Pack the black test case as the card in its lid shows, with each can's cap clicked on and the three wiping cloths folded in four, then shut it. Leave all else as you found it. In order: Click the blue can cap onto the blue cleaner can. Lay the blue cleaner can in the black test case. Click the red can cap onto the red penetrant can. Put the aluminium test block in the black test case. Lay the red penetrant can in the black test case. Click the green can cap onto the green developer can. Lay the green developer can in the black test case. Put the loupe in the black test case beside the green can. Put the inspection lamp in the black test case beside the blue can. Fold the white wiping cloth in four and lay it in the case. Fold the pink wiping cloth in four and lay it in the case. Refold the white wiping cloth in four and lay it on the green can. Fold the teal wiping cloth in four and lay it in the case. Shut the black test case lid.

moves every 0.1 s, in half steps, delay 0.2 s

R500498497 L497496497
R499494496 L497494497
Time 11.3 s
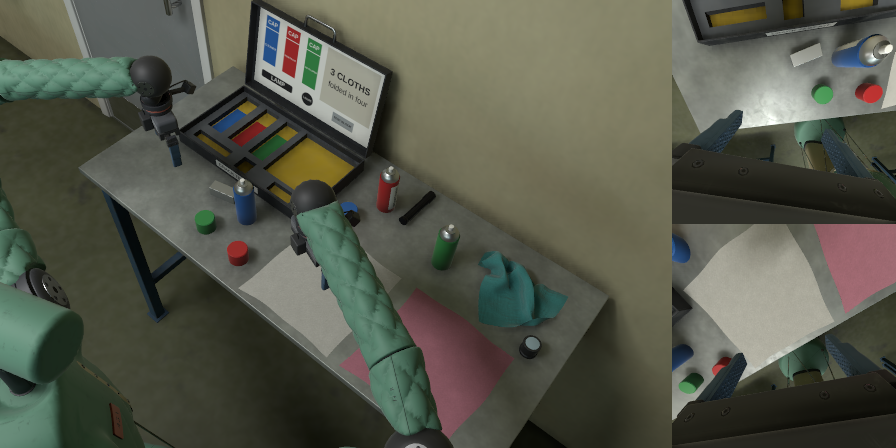C552 R498787441500600500550500414110e542748323 L408778517500600500550500413110e284744518

R499486496e500494508 L500486497e508486503
R500474497e500482508 L500474497e508472503
R500464497e500470508 L497462497e506462503
R497454497e500464508 L497454497e506456503
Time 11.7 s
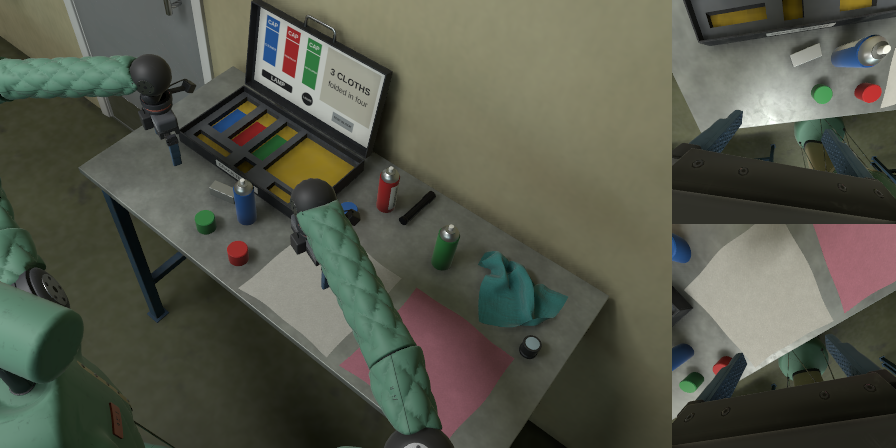C552 R498785441500600499550499414110e542746323 L408776517500600500550500413110e284742518

R497444497e498460510 L499444496e507448502
R500450497e500464508 L499450496e507450502
R500456497e500466508 L499456496e507454502
R500462497e500468508 L499462499e507460504
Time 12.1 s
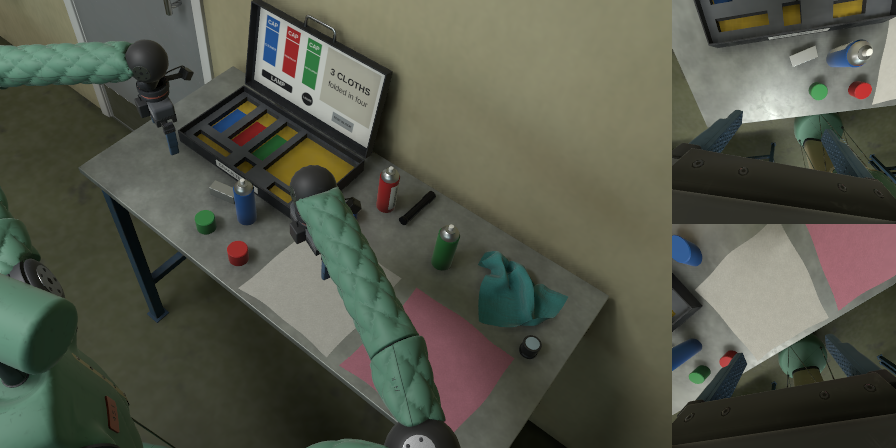C552 R498775441500600499550499414110e542737323 L408765517500600500550500413110e284732517

R499460499e500466508 L499458499e507458504
R499456499e500464508 L497456497e507456504
R499452496e500462508 L499454496e508452503
R499456496e500464508 L499456496e508454503
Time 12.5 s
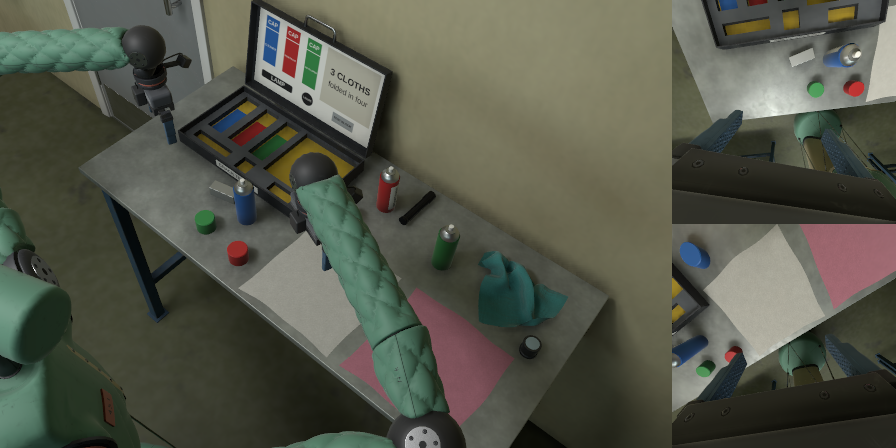C552 R498766441500600499550499414110e542729324 L408757517500600500550500413110e284724517

R500460497e500466508 L499458496e507458504
R500456497e501464510 L497456497e507456504
R500454497e501462510 L499454499e507452504
R497452497e500460508 L499452496e508450503
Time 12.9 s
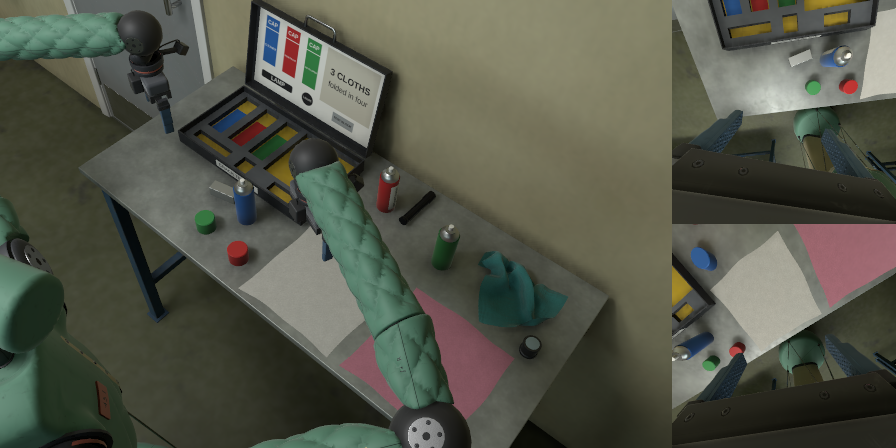C552 R498758441500600499550499414110e542720323 L408748517500600500550500413110e284715517

R497454497e500462508 L499452496e508452503
R499458496e500466508 L499458496e508456503
R500458497e500466508 L497456497e508456503
R500458497e501466510 L497458497e508456503
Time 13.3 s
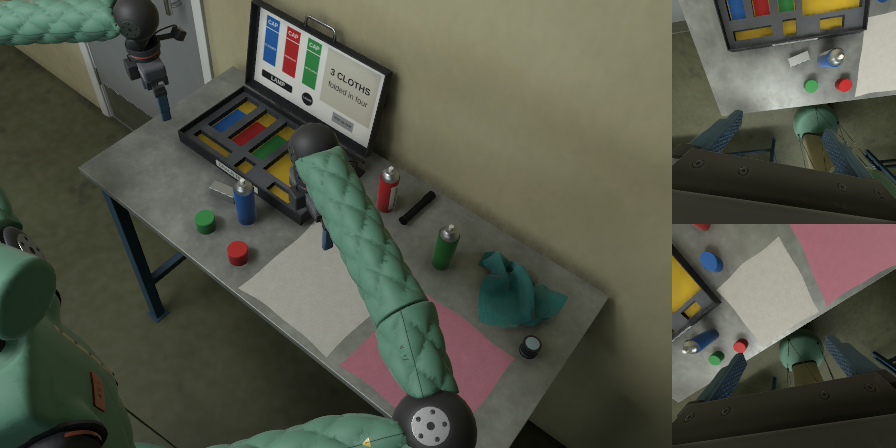C552 R498749441500600499550499414110e542711323 L408739517500600500550500413110e284706517

R499458496e501466510 L497458497e507456504
R499458496e501462510 L499458496e507454504
R499464496e501464510 L499464496e508458506
R499476496e501478510 L499474496e508470506
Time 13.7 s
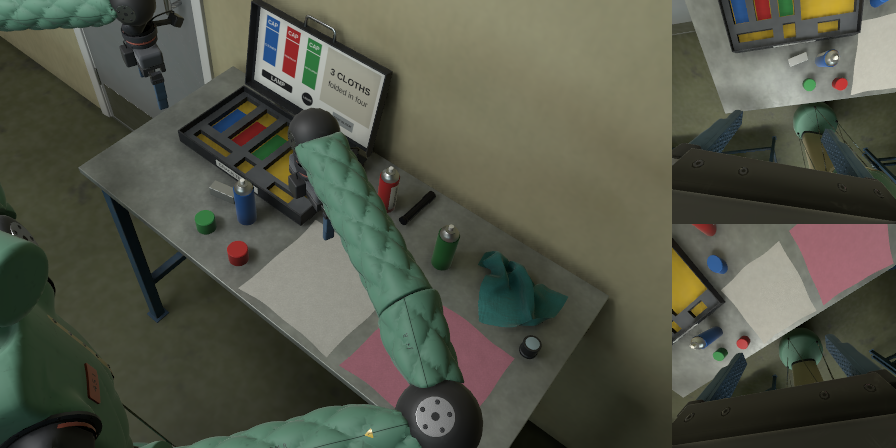C552 R498740441500600499550499414110e542702323 L408731517500600500550500413110e284698517

R500486497
hold
hold
L497494497
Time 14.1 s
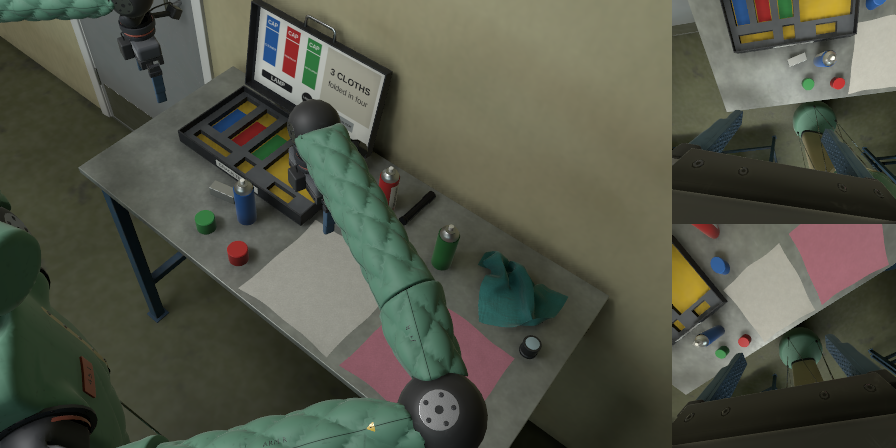C552 R498737441500600499550499414110e542699323 L408728517500600500550500413110e284695518

hold
hold
B503497507
B509491521
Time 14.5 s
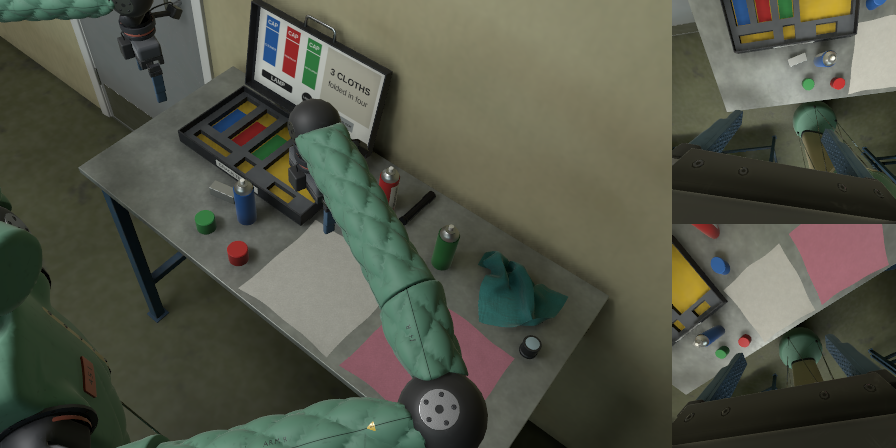C552 R498737441500600499550499414110e542699323 L408728517500600500550500413110e284695518

R500498497 B517485538
B524479553
B529475564
B530474567
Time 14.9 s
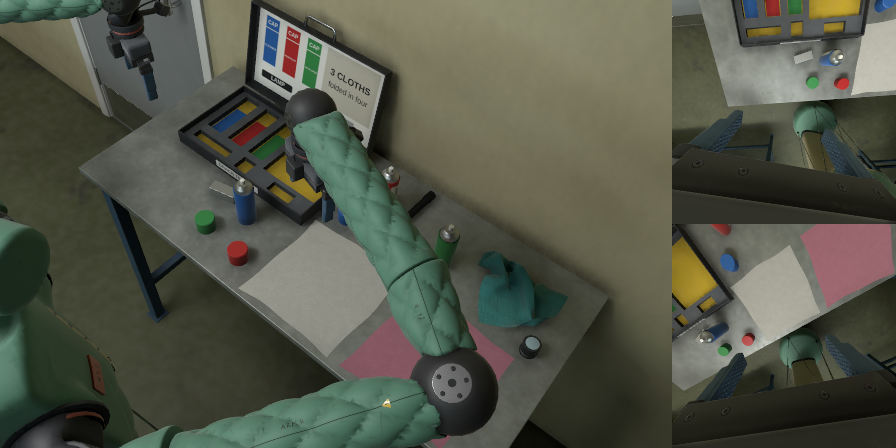C552 R496737452500600500559500419110e552699339 L399728519500600500559500419110e276694507

B531475567
B529476563
L494496497 B524480553
B516486537
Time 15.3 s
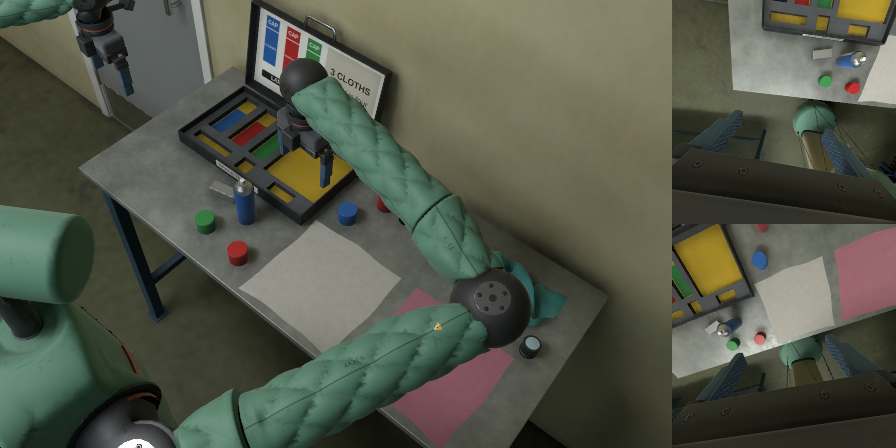C552 R491737472500600499573499432110e566698373 L383728520500600500573500432110e263695484

B508492519
hold
hold
hold
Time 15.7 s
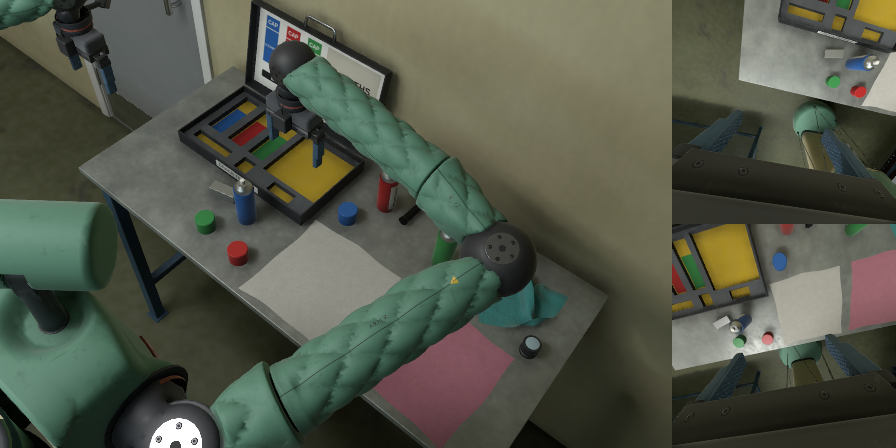C552 R488737479500600499578499437110e570698385 L376728519500600500577500437110e259695475

hold
hold
hold
hold
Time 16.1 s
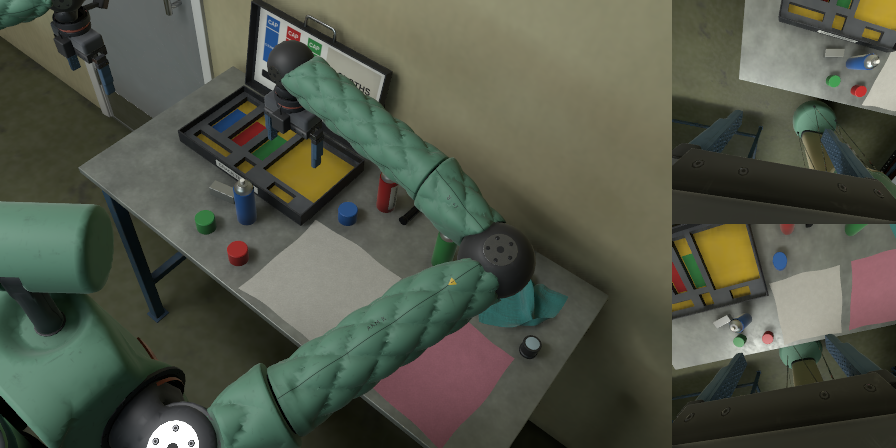C552 R487737479500600500578499437110e570699385 L376728519500600500577500437110e260694475

hold
hold
hold
R507508502500500500470 L503506500503502497470
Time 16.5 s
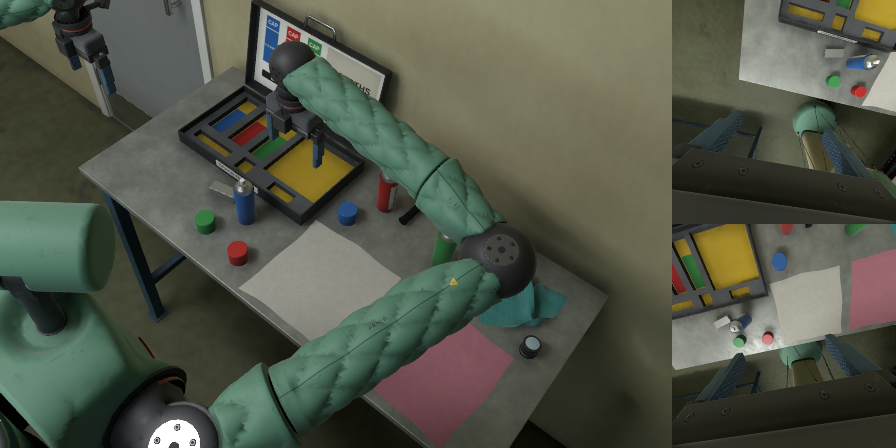C552 R488737479500600500578499437110e570699385 L376728519500600500577500437110e260695475

R515520510 L508514503506504495500
R523536519 L515526508509504492500
R529546525 L518534510510506488500
R537558531 L521544513513508485500
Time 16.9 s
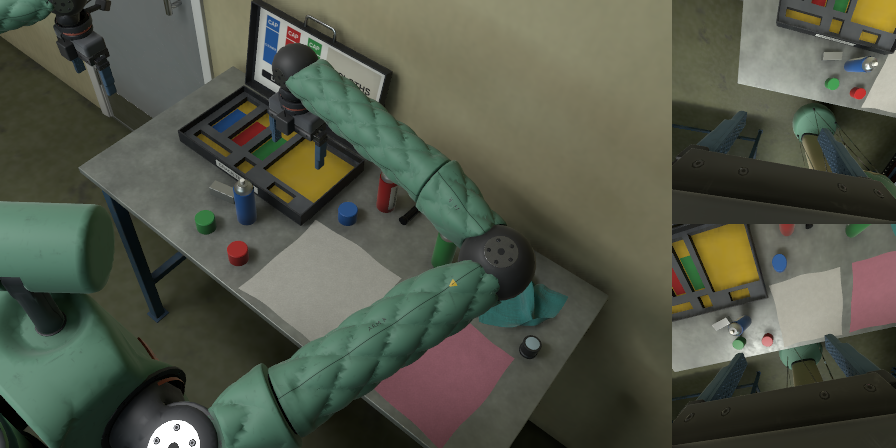C552 R490741481500600499578499437087e571701385 L378731520504600503576499435080e259699477

R541564535 L524548516515510483500
R543568537e502542514 L526550516515510483500
R544568535e500542517 L528548515516510482500
R544566535e498542518 L526548514516510482500
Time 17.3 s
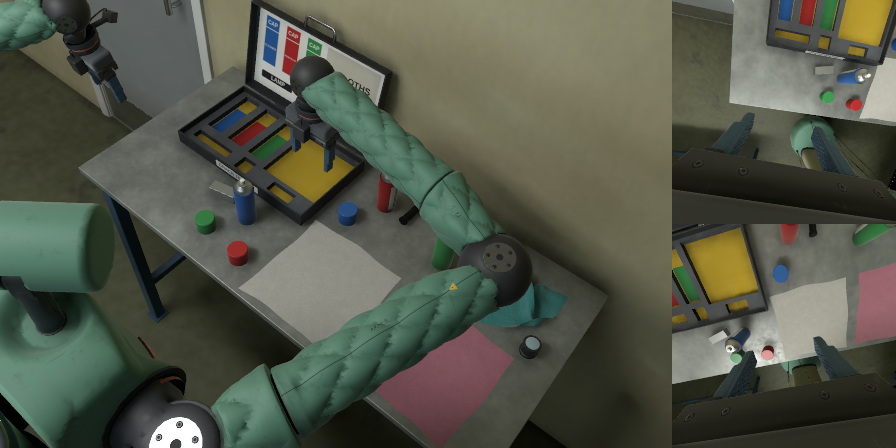C552 R499756490500600499578499437080e572710387 L383742524516598512571497430080e257712479

R541568535e497544520 L526548514516510482500
R541568538e494542522 L525548518516508482500
R541570538e492544524 L525550518516510482500
R543566537e494546520 L526548516516510482500
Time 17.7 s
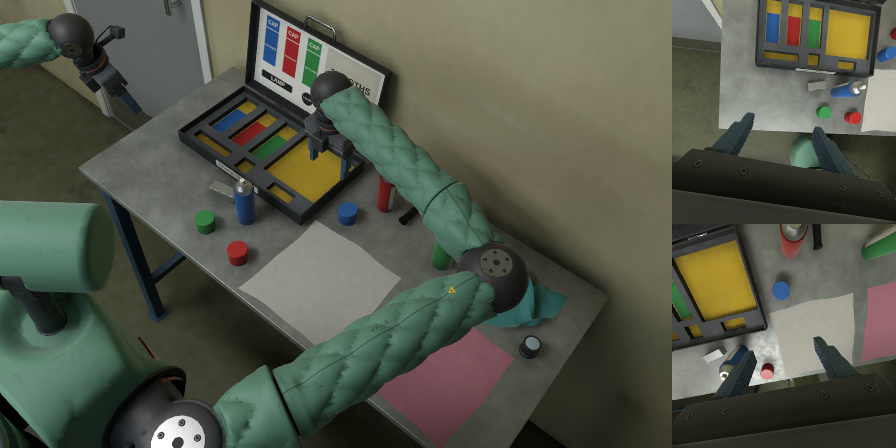C552 R508771498500600499578499437080e572718389 L389753528529593521566496425080e254708474

R543570537503500500500e492546521 L526550516516510482500
R537572531e491546522 L528548515516510482500
R529578525e491546520 L528546515516510482500
R519584515e491550520 L528548515516510482500
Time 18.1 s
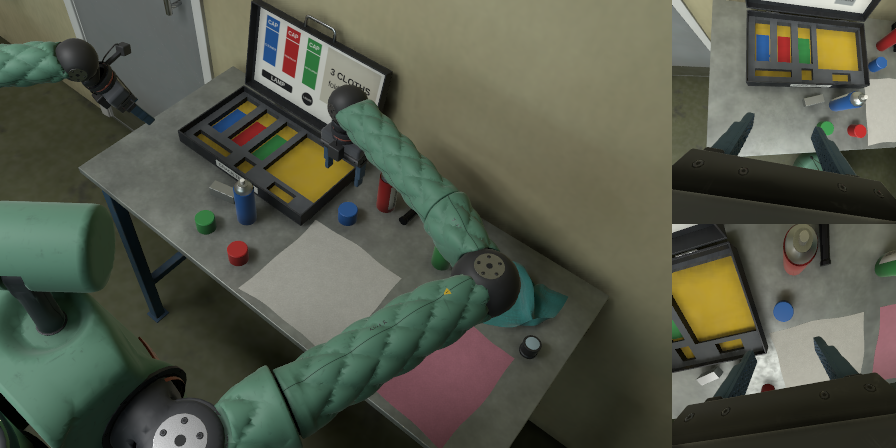C552 R516786506500600500578500437080e572726391 L395764532543586529560497420080e253708472

R510588507e491554520 L526548516516508482500
R503578500e491546514 L524542513515508483500e505516517
R500572497e491544514 L521538511513508485500e507534519
R502550496e493534513 L515526508509506489500e502532517
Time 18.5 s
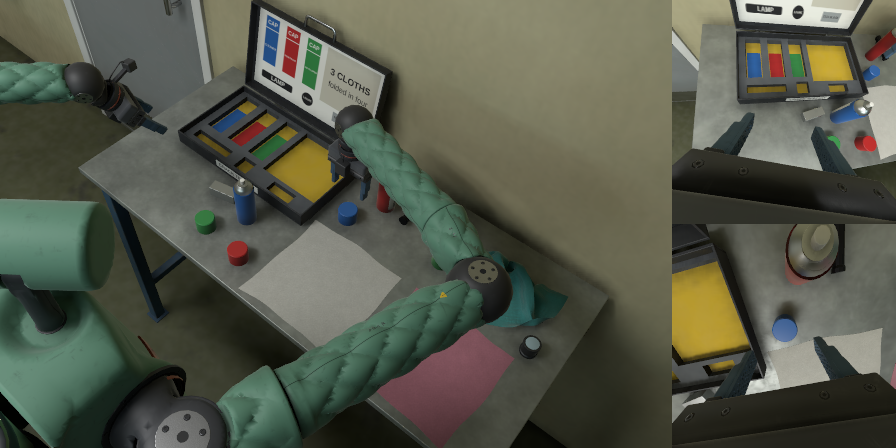C552 R519804508500600500578500437080e571735393 L400775536555576534554499416080e254709474

R500532497e491524511 L510514505507504493500e505528517
R500516497 L504506502
L501500499501500499500
L500496497
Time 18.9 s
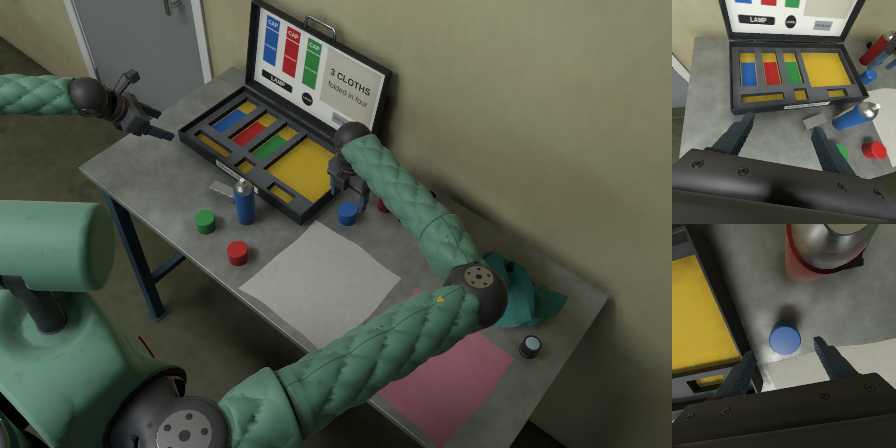C552 R519813508500600500578500437080e571740393 L403780538561571536551500414080e254712475

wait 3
R502496496
R500494494 L500494494
hold
hold
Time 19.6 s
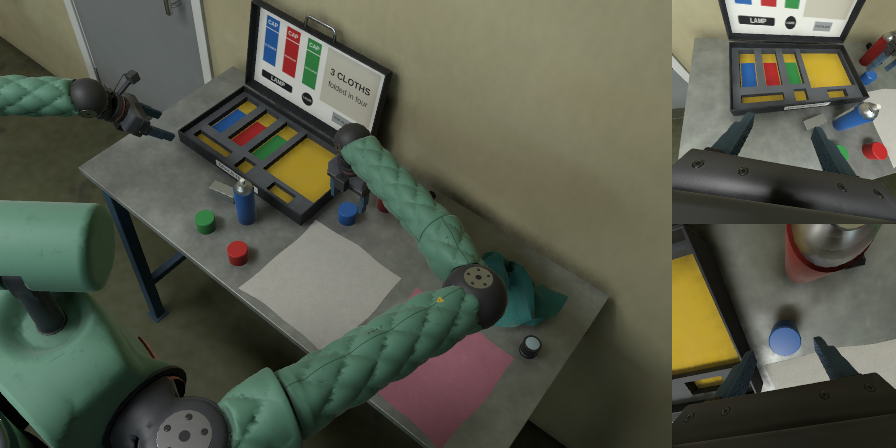C552 R519813508500600500578500437080e571740393 L403780538561571536551500414080e254712475

L500496497
hold
R501500499
R500506497
R500514497
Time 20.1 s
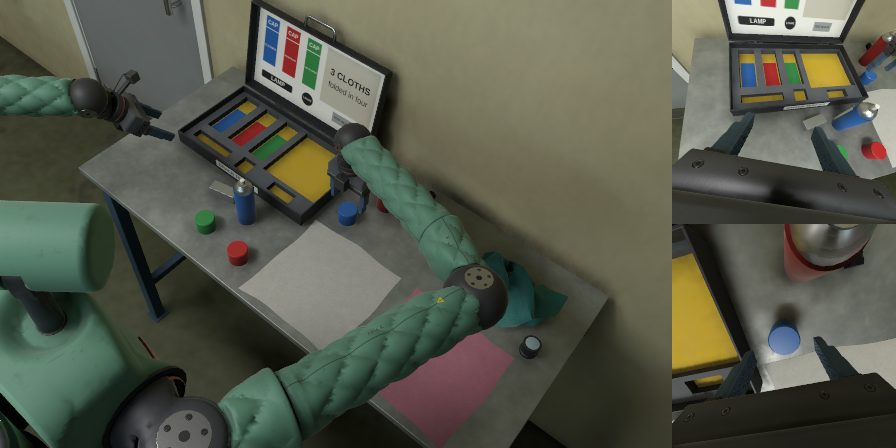C552 R519813508500600500578500437080e571740393 L403779538561571536551500414080e254712475

R500522497
R500528497500502500500
R501534499
R501536499
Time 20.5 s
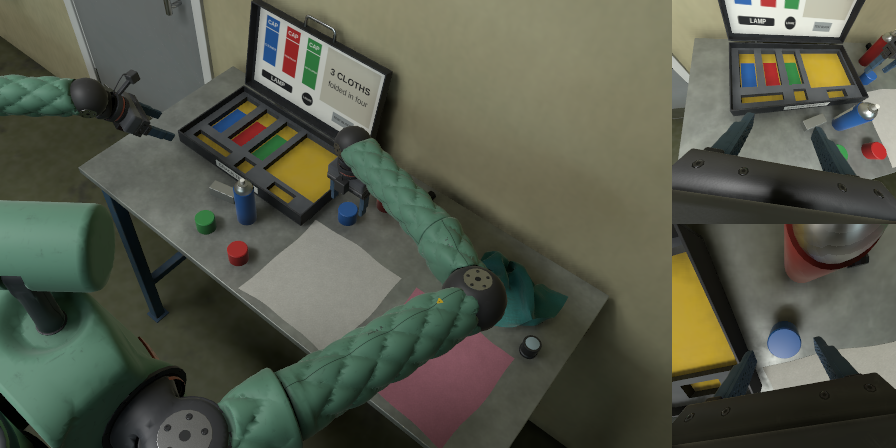C552 R519817508500600500578500437080e571743393 L403779538561571536551500414080e254712475

R500534497
R500526497e491514511
R500520497
R501510499
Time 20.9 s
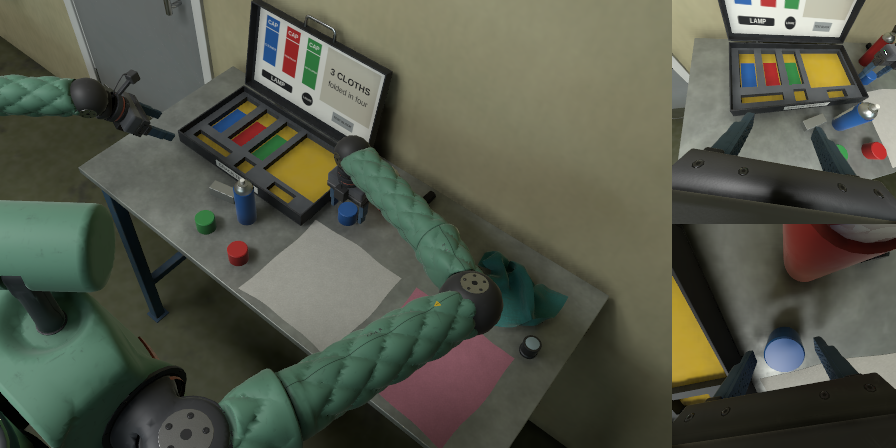C552 R519825508500600500577500436080e570746394 L403779538561571536551500414080e254712475

hold
hold
hold
R500496497500500500493
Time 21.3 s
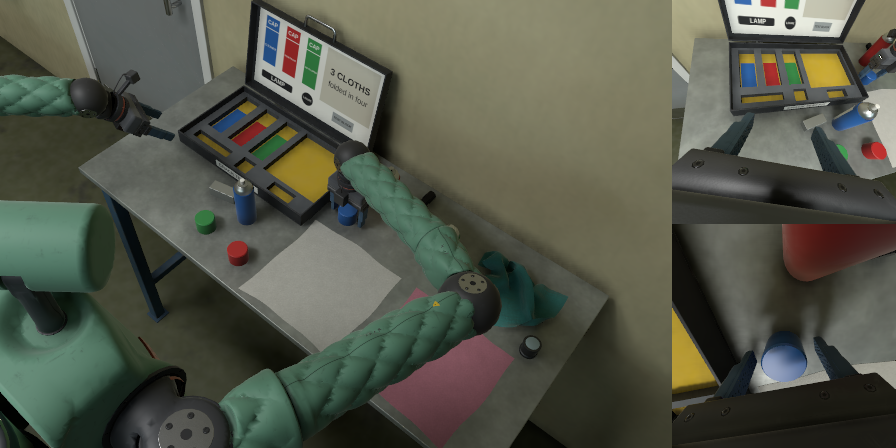C552 R519827508500600500577500436080e570747394 L403779538561571536551500414080e254712475

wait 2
R500498497500500500493
hold
R500496497500500500493
R500496497
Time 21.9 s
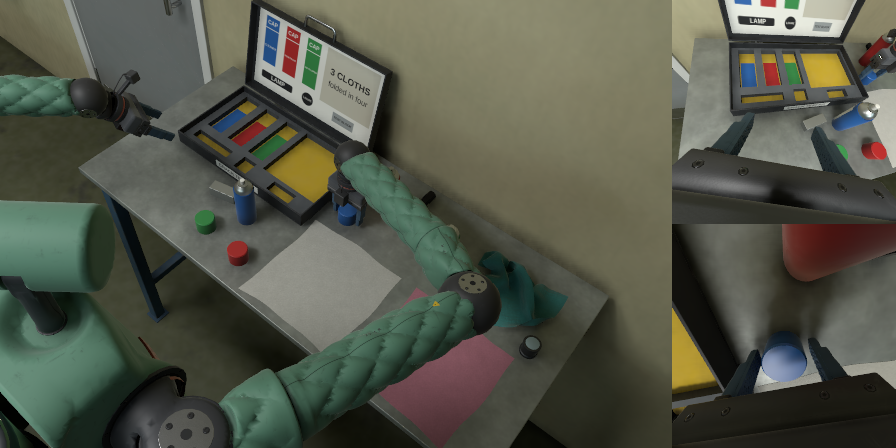C552 R519827508500600500577500436066e570747394 L403779538561571536551500414080e254712475

R500496497501500501493
hold
R500498497500500500493
hold
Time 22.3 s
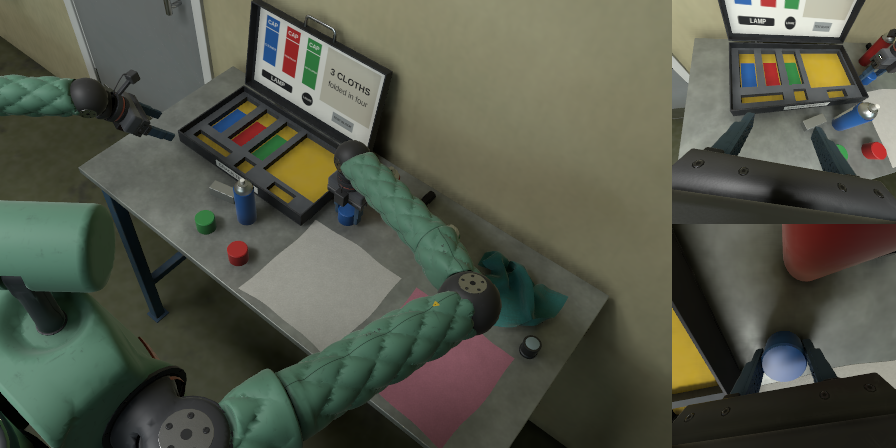C552 R519827508500600500577500436052e570747394 L403779538561571536551500414080e254712475

R500496497500500500493
R500496497
R500496497500500500493
hold
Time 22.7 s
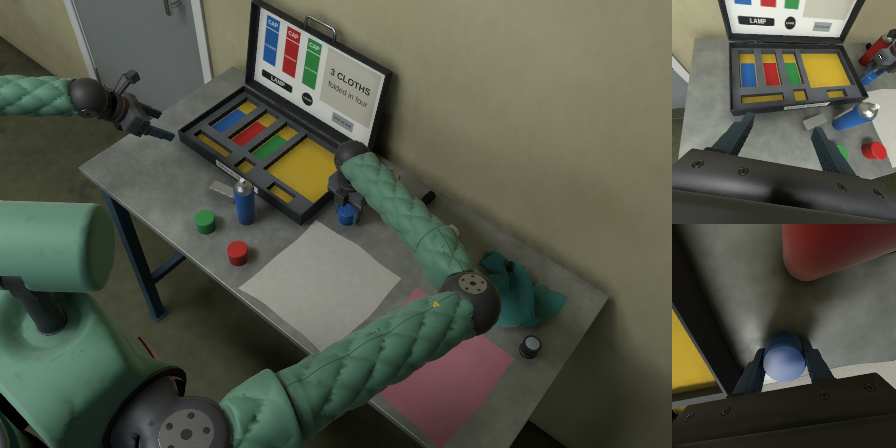C552 R519827508500600500577500436047e570747394 L403779538561571536551500414080e254712475

hold
R500482497
R500466497
R500444497
R499426496e497468508
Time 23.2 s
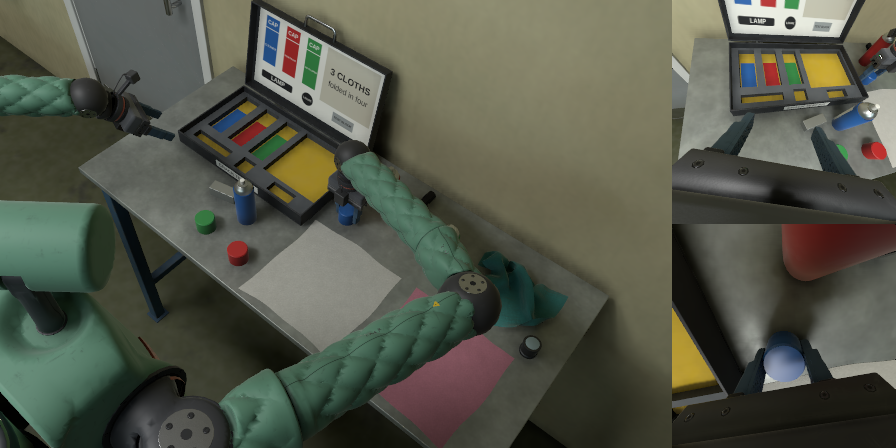C552 R519825508500600500577500436046e570746394 L403779538561571536551500414080e254712475

R497410497e497458508
R492404497e495454510
R472408496
R448416497
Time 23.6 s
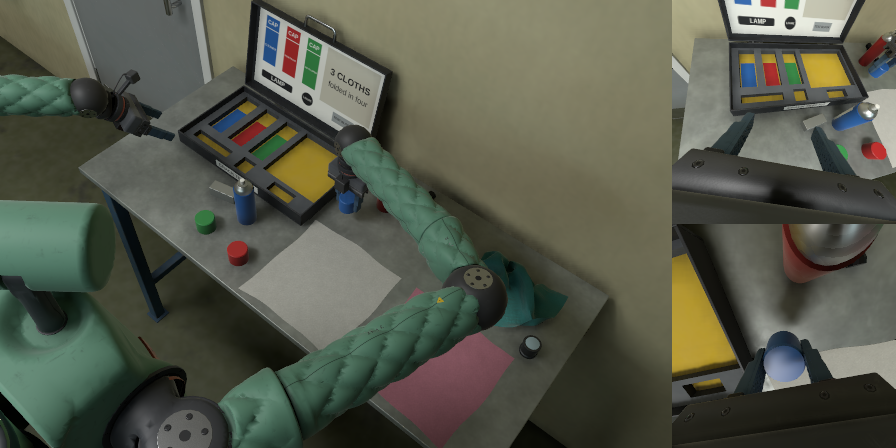C552 R519809508500600500577500436046e571736393 L403779538561571536551500414080e254712475

R425434496
R414450496
R408456496e466480546
R408456496e463480548
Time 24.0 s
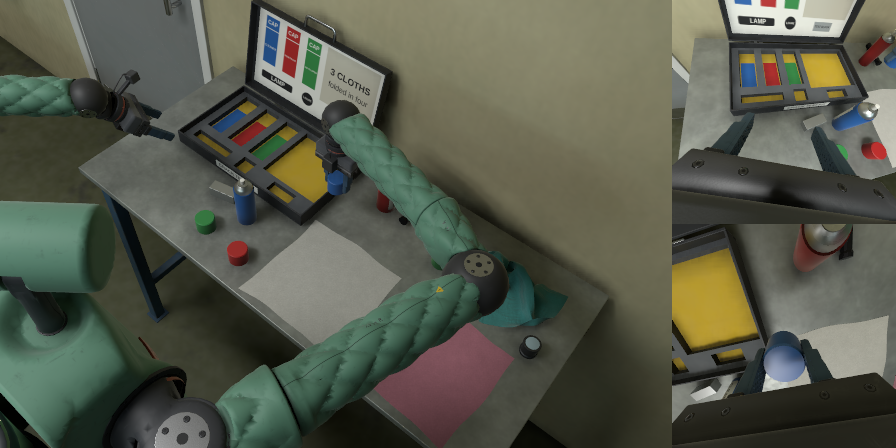C552 R507794508500600500577500436046e568730398 L403779538561571536551500414080e254712475

R405456496e462480547
R405462493
R403470493
R403476493
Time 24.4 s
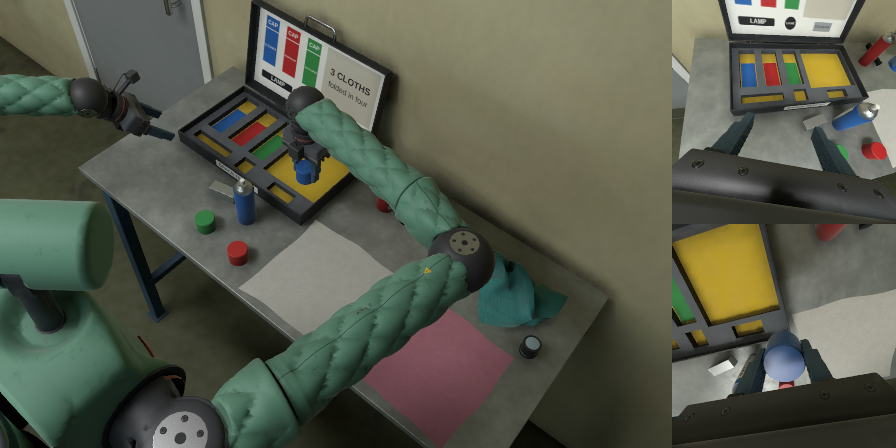C552 R487785508500600500577500436046e561725406 L403779538561571536551500414080e254712475

R397488490
R400494490e449500554
R413502492e453502547
R427508492e456504541
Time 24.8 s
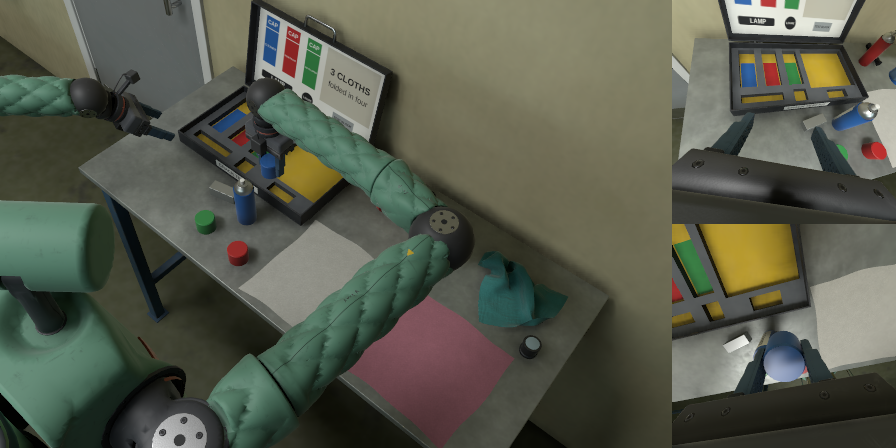C552 R466782507500600500577499436046e552723416 L403779538561571536551500414080e254712475

R456520492
R483524494
R499518496
hold
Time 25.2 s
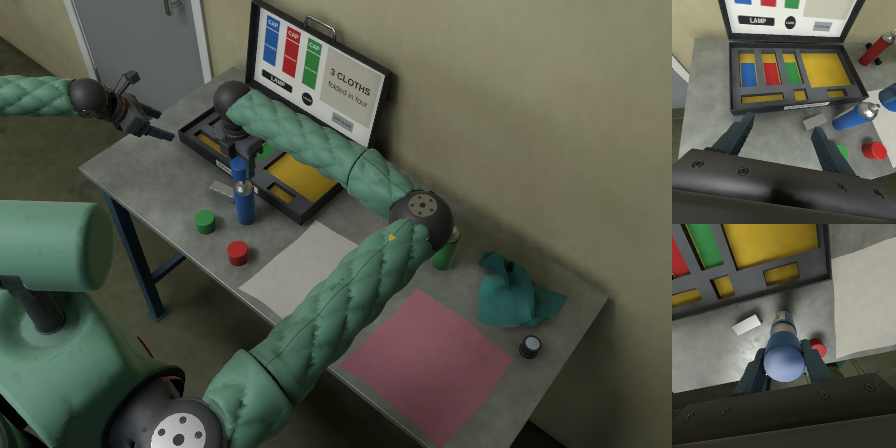C552 R453785506500600500577500436046e547724421 L403779538561571536551500414080e254713475

hold
hold
hold
hold
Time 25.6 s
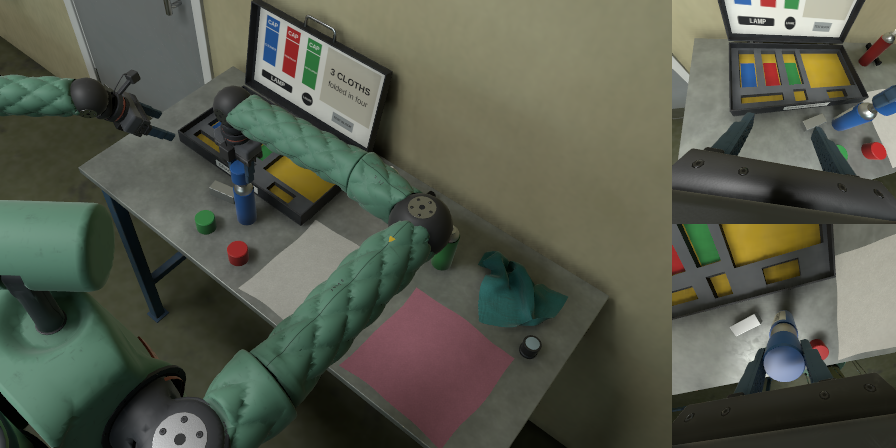C552 R453787506500600500577500436046e547725421 L403779538561571536551500414080e254712475

R501500499
R501504499
R501510499
R501516499503498500500
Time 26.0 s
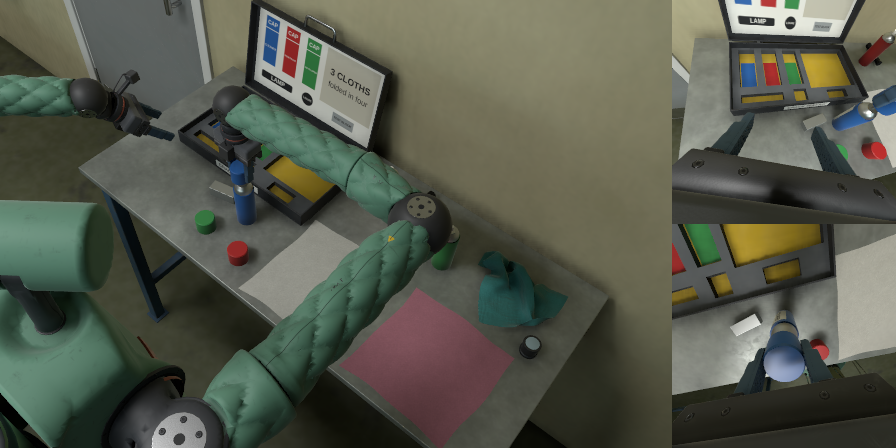C552 R453787506500600500577500436046e547725421 L403779538561571536551500414080e254712475

R500520497
R500522497
R500520497
R500518497500500500504
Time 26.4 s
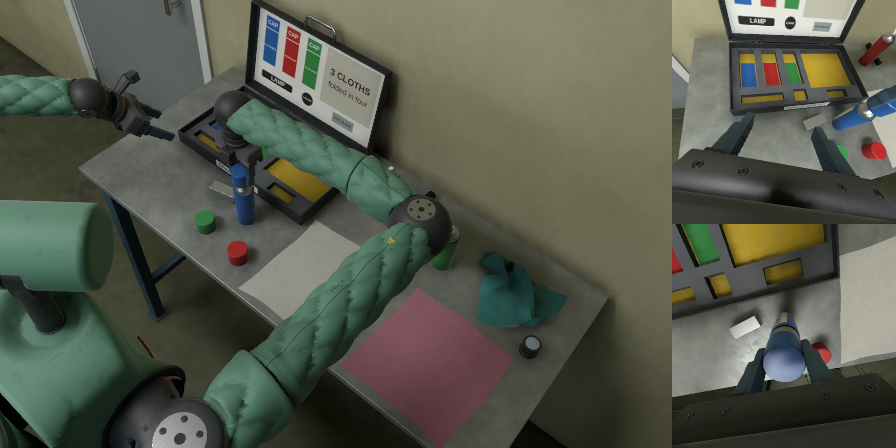C552 R453791506500600501578501437047e547728421 L403779538561571536551500414080e254712475

R502514496
R502508496500500500504
R500502497
hold
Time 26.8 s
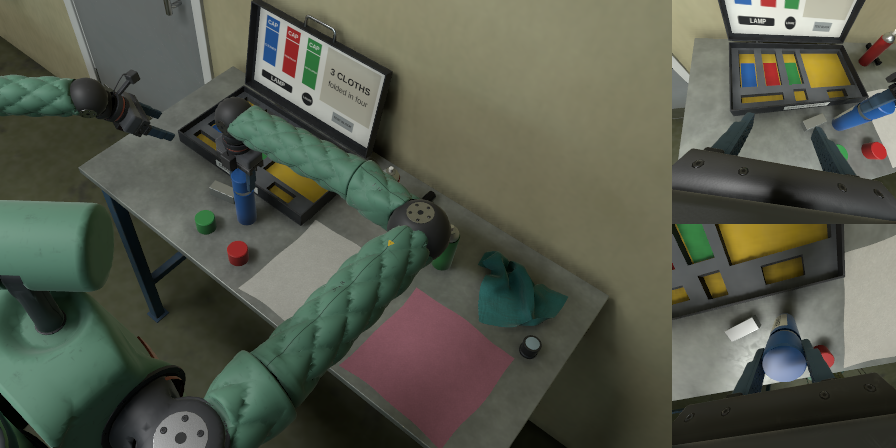C552 R453796506500600500578500437049e547730421 L403779538561571536551500414080e254712475

hold
R500496497500500500504
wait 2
R502500496
R502504496
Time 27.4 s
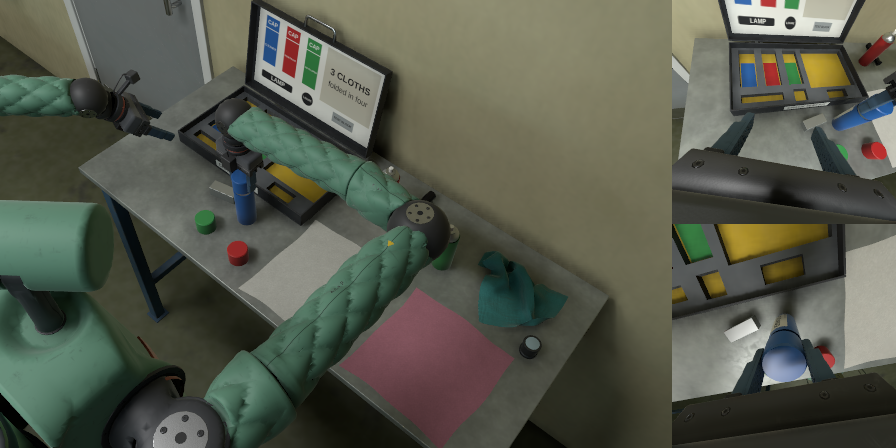C552 R453796506500600500578500437050e547730421 L403779538561571536551500414080e254712475

R500506497
R500504497
R500504497
R500506497
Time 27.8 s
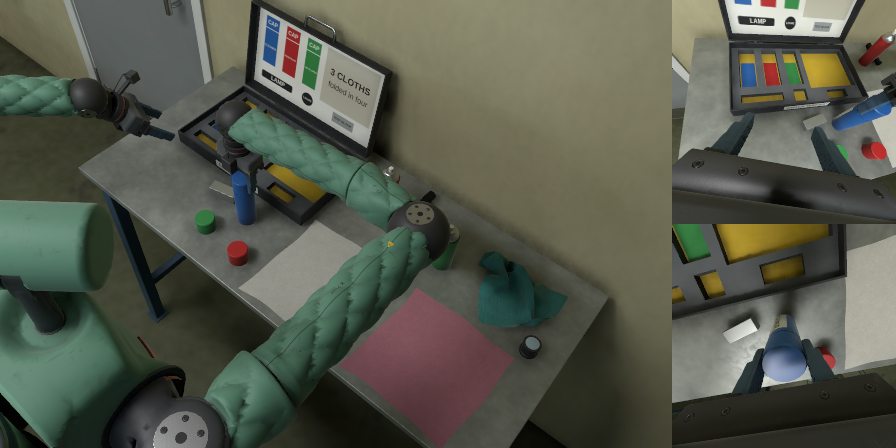C552 R453797506500600500578500437050e547731421 L403779538561571536551500414080e254712475

R500508497
R500510497
R500512497
hold
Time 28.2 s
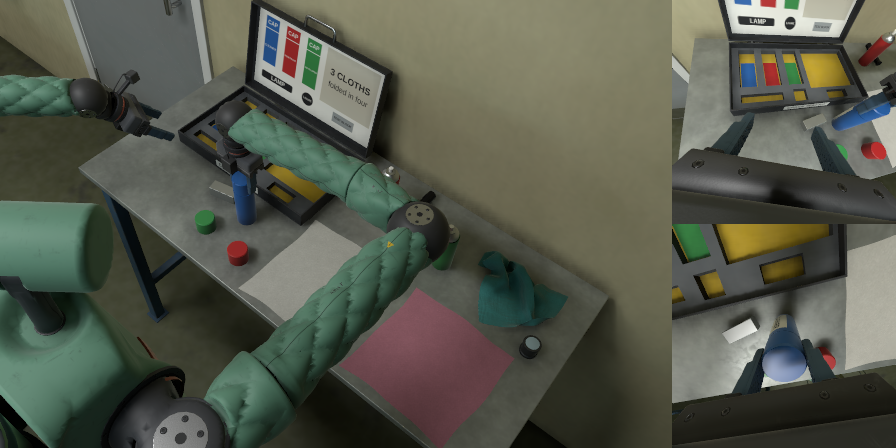C552 R453797506500600500578500437050e547731421 L403779538561571536551500414080e254712475

hold
R500512497
R500514497
R500518497
R500520497
R500522497
R500524497
R500526497
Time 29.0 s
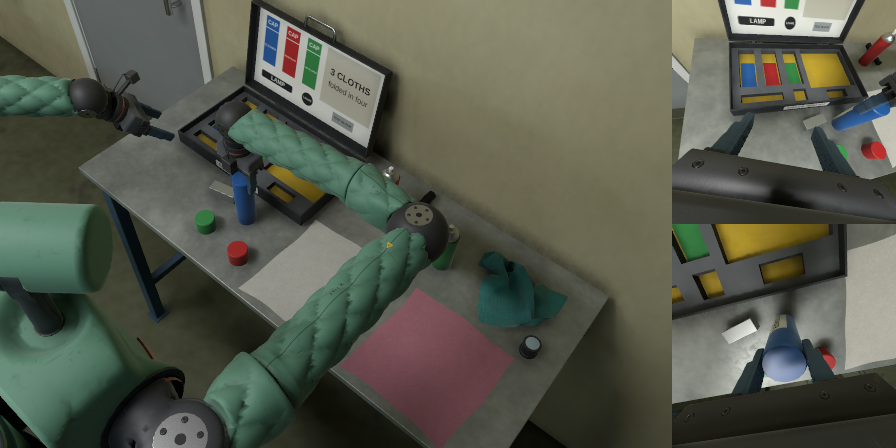C552 R453798506500600500578500437050e547732422 L403779538561571536551500414080e254713475

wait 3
R500516497
R500508497e496506504
R500502497e496502504
R500494497e496502504
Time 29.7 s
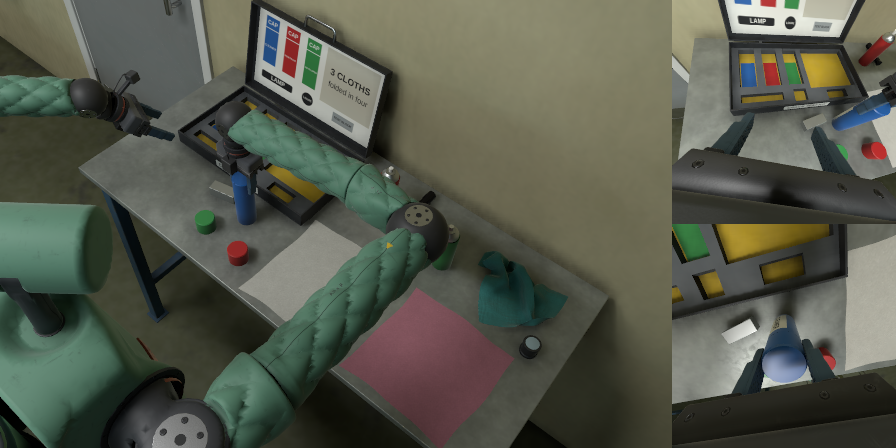C552 R453798506500600500578500437050e547731422 L403779538561571536551500414080e254713475

R500486497e496500504
R499480496e494498505
R500474494e491492505
R500478494 Le505516509
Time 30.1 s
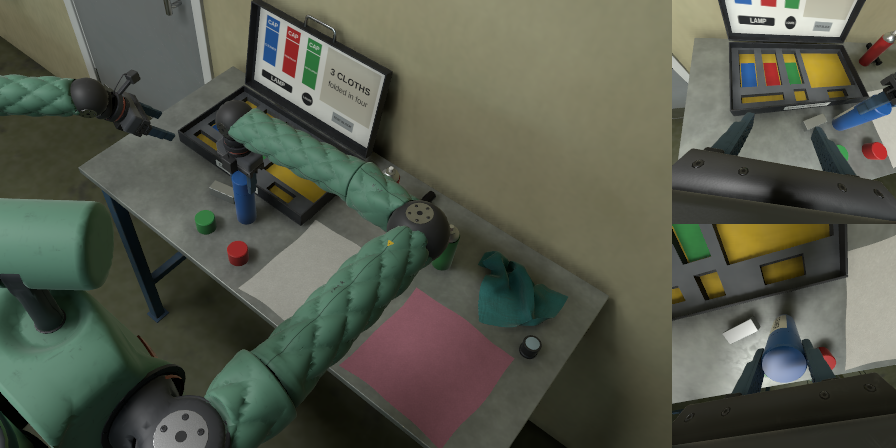C552 R453796507500600500578500437050e547730421 L403779538561571536551500414080e254712475

R500484497
hold
hold
hold
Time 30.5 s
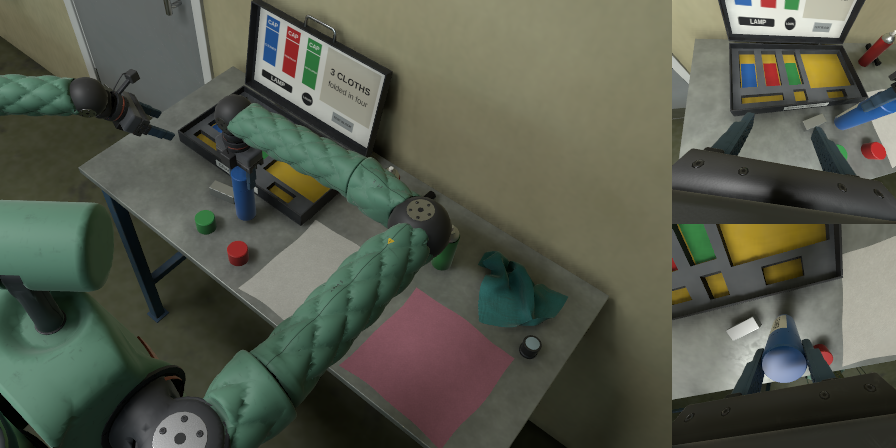C552 R453794506500600500578500437050e547728421 L403779538561571536551500414080e254712475

hold
R500488497 L509496495503498497500
R501478499 L517498492506496495500
R503466500 L529498490509496489500
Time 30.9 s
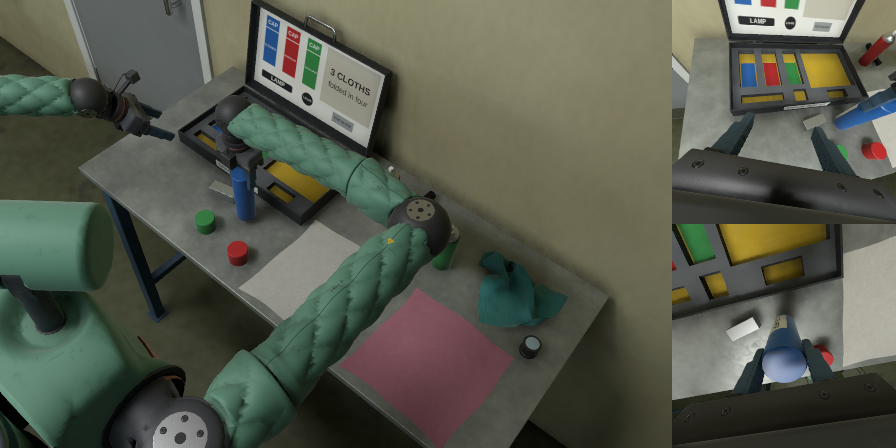C552 R453793506500600500578500437050e547728421 L403779538561570537552500414080e254712475

R504460502 L539498488509494486500
R506452503 L549498484512492483500
R507446504 L553498483515490481500
R511444509 L557498482516490479500
